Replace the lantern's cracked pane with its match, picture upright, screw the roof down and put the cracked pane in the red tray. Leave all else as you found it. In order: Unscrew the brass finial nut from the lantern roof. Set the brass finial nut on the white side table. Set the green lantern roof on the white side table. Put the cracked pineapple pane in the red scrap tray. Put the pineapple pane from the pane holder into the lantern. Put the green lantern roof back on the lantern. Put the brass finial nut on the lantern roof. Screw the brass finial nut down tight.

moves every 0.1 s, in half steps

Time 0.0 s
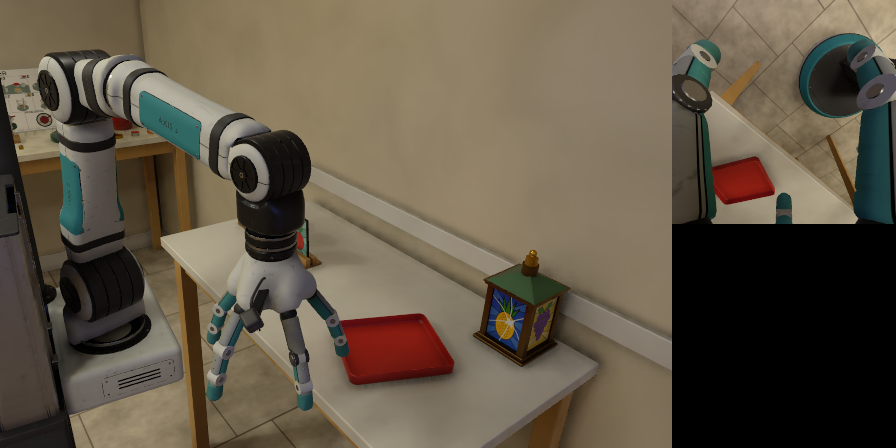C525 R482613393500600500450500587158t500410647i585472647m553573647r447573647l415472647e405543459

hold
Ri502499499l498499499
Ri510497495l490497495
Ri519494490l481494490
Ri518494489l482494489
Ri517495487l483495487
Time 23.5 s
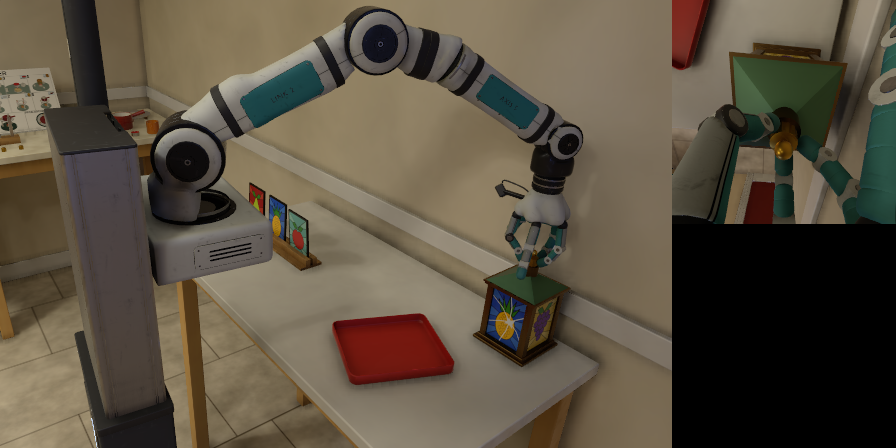C525 R605631502500600500598500479024t500480647i610464631m512516647r488516647l389463630e513526486

R498498499501516498500t500503498i501500499m498498498r502497498l500501500
R496498499500460500500t500507495i497501502m496495496r504495496l505502505
R496498499500416500500t500510494i494502506m495493495r505492495l506502505
R498496499500396500500i493502506l506502505
R498496499500392500500t500508496i494502504r506493496l506502505
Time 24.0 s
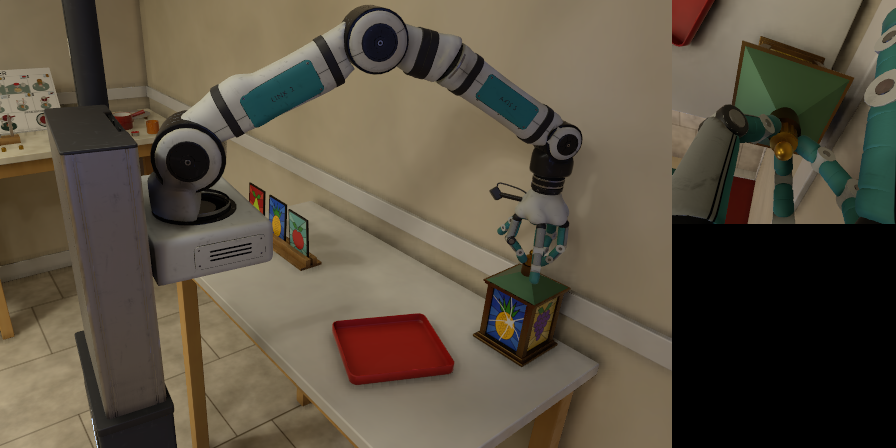C525 R605631502500600500599500510020t500482645i606465635m510515646r489514646l394465635e513525486

R498496499500392500500i495502504l506502505
R498496499500392500500i495502503l506502504
R498496499500392500500i495502504l506502504
R498496499500392500500i497501502m496494497r505494496l504501503
R498496499500392500500t500504498i501500500m498497498r503497498l500500501
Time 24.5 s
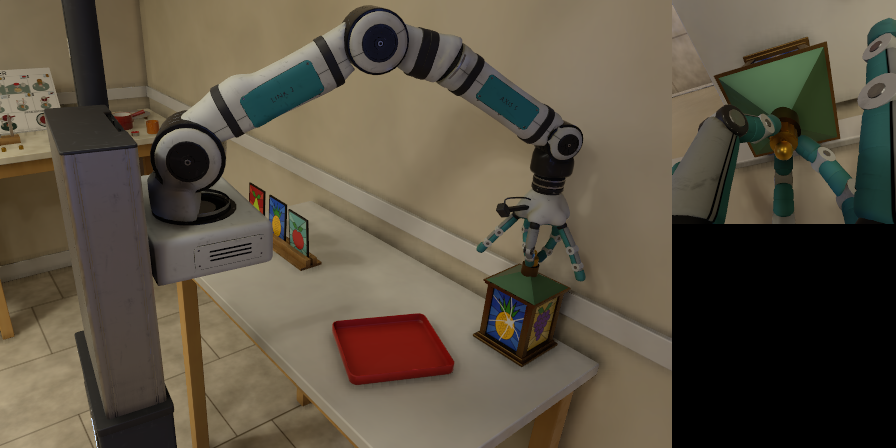C525 R605631502500600500546500589020t500482645i599468640m511515646r489514646l401468640e513525486

R498496499498390499500t500499500i502499498m500501500r499500500l498499498
R498496499498414499500
R496496499500458500500i504499497m501500500r500501500l496499497
Rt500499500m501500500r500501500l496499497
Rt500499500m501501500r499502500
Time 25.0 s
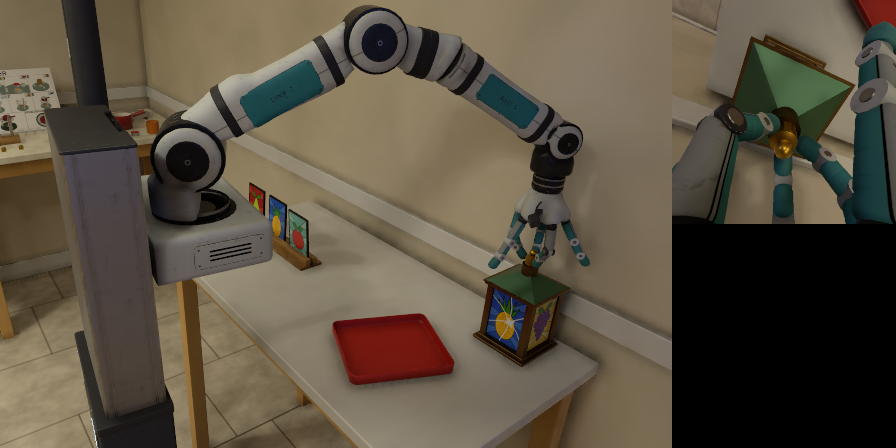C525 R605631502500600500489500599024t500480646i598469642m512516646r488516646l402468641e513525486

Rt500499500l496499497
R498498499500524500500m501501500l493498495
R498498499500566500500t500499500i510496492m501502500r499502500l494498496
R498500499500596500500t500498500i509497493l488496491
R498500499500606500500m501502500l491497493
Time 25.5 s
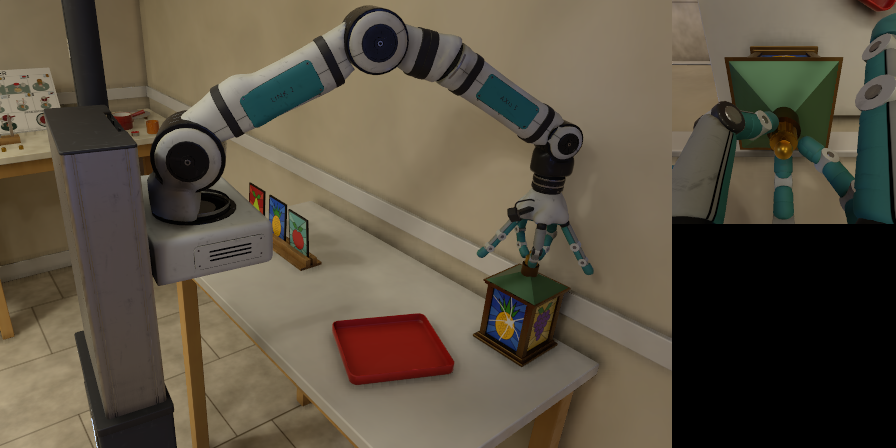C525 R605631502500600500529500596028t500478646i602467639m513518646r486518646l396466637e513525486

R498498499500608500500t500499501i511496490m501501501l495498496
R499498498501608498500t500499501l496499496
R499498498501608498500i509497492r500501500l496499496
R498498499500608500500
R498498499500608500500t500502500m499498500r501499500
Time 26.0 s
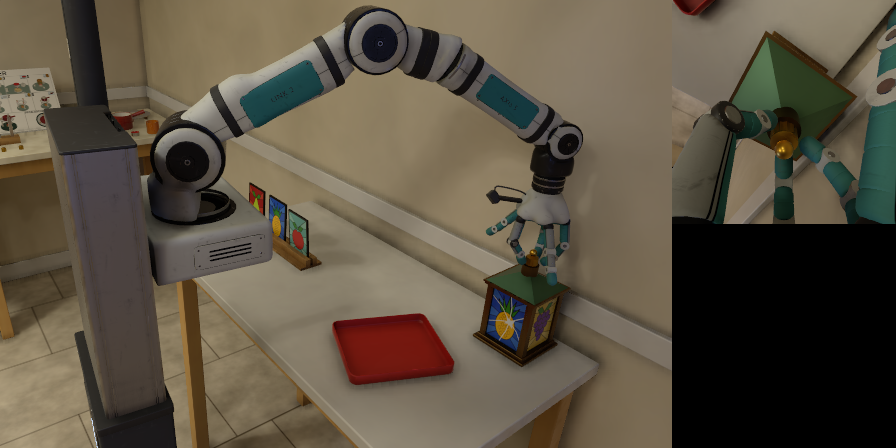C525 R605631502500600499598500518031t500477647i610464632m514519647r486519646l392465633e513525486

R498498499500608500500t500505500m497495500r503497501
R498498499500600500500t500505500
R498498499500564500500t500505500m497496500r503496500
R498498499501516498500t500503498m498498498r501498498
R497498497501460498500t500506496i499500500m496496496r503496496l498499498
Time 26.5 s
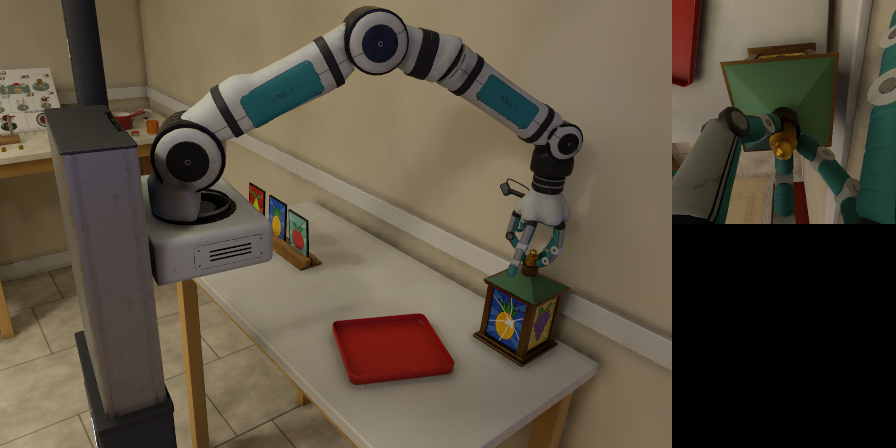C525 R605631502500600499594499466022t500481647i611464631m511515647r489516647l391465633e513526486

R497498497500416500500i496502504m497496497r502497497l502500502
R499496498500396500500t500507497i494502505m497495497r503496498l505501504
R499496498500392500500t500508496i495502504m496493496r504495497l506502504
R499496498500392500500t500509495i495501504m495492496r504494497l505502504
R498496499500390500500i495501503l506502504
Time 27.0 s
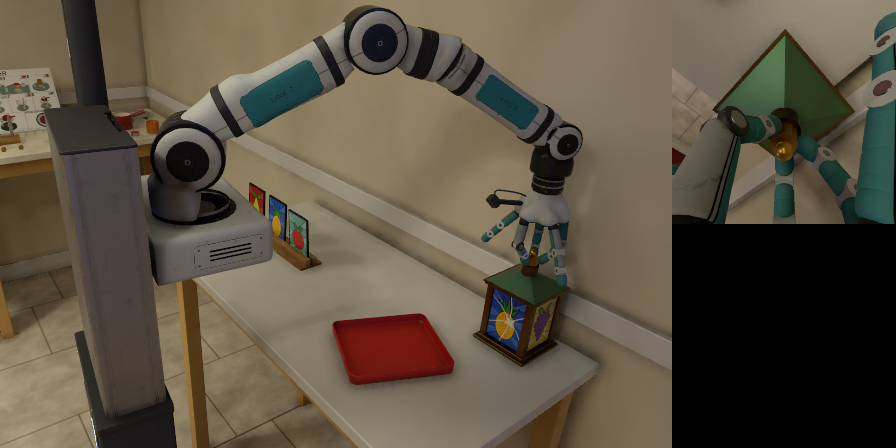C525 R605631502500600500582500557020t500482646i602467638m511515646r490515646l398467638e513525486

R498496499500390500500t500509495i496501503r504494497l506502504
R499496498500392500500i497501502l503501502
R499496498500392500500t500504498i500501500m498496498r502497499l499500499
R498496499498392499500t500499500i502499499m500500499r500500499l497499498
R498496499498416499500m500501500r499500500l497499498
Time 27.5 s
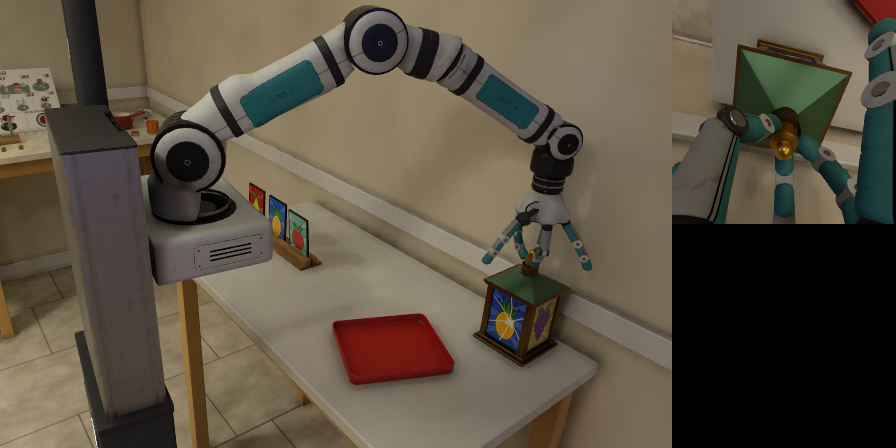C525 R605631502500600500499500600022t500481646i600467640m511516646r489515646l400468640e513525486

R498496499500458500500r499501500
R499498498500512500500t500499500m501500500
R498498499500566500500m501501500r499502500
R498498499500598500500t500498499m502501499
R498498499500606500500t500498500i501500500m501502500l499500499
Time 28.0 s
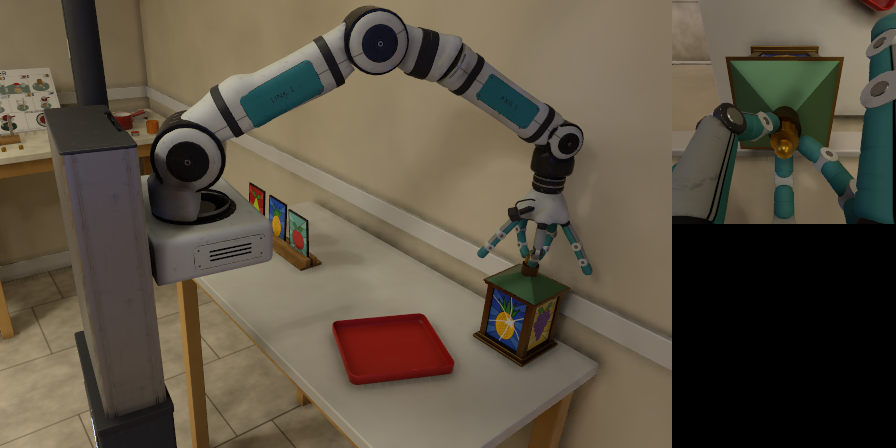C525 R605631502500600500538500592026t500479646i602466639m513517646r488517646l399467639e513525486

R496498499500608500500t500498500i506499496m501502500r499501500l494498495
R496498499501608498500i506499495r499501500l491497493
R498498499501608498500i508498494l491497493
R498498499500608500500t500499500i507497494l494498495
R498500499502608501500t500501500i508497493m499498500r501499500l497499497
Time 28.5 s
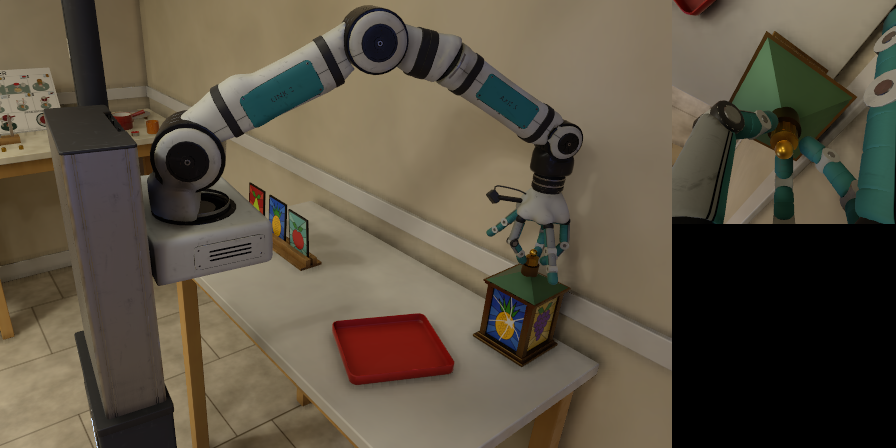C525 R605631502500600499596500528029t500477646i607465634m513519646r487518646l389464631e513525486

R498498499500608500500t500504500m497496500r502497500l498499498
R499498498500602500500
R498498499501564498500t500504501m497496500r502497501
R498498499501516498500t500500499m499499499r501500500
R498498499500460500500t500504497i499501501m498497497r502497498l501500501
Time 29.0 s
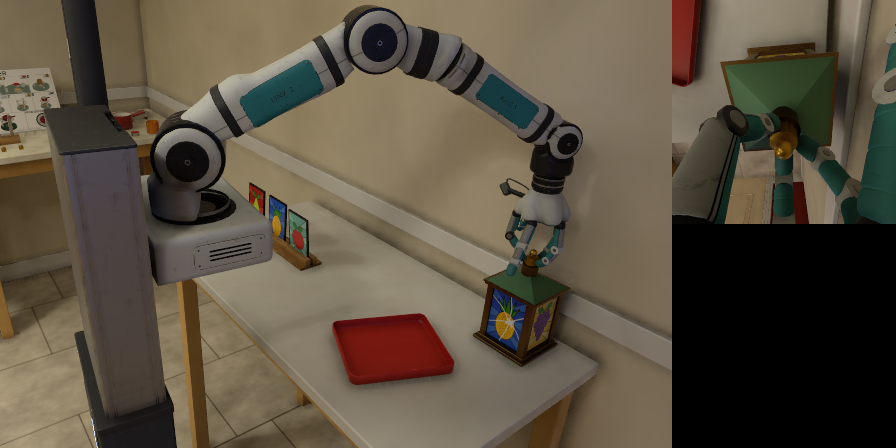C525 R605631502500600500593499463023t500480647i613463629m511515647r488516647l388463629e513525486

R498498499500416500500t500508495i495502504m496494496r504494496l504502504
R498498499500396500500t500509496i493502506m495493496r505493496l508503507
R497496497500392500500t500509496i494502505l508503506
R497496497500392500500i494502505l507502505
R499496498500392500500i494502505m496493496l506502504
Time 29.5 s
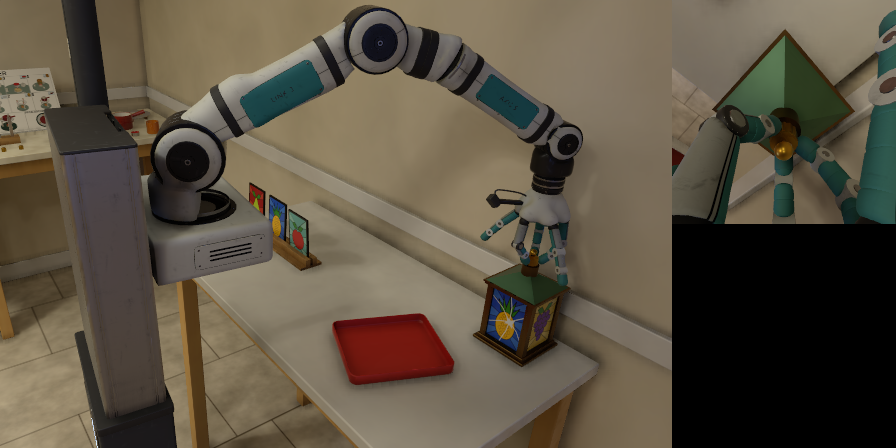C525 R605631502500600500588500548020t500482645i605466636m510515646r489515646l397467637e513525486

R498496499500392500500i494502504l506502504
R498496499500390500500t500508496i494502504m497493496l506502504
R498496499498390499500t500504498i499500500m498497498r502497498l501500501
R499496498498392499500t500500499i504499497m500501500r500501500l496499497
R499496498500416500500t500499500
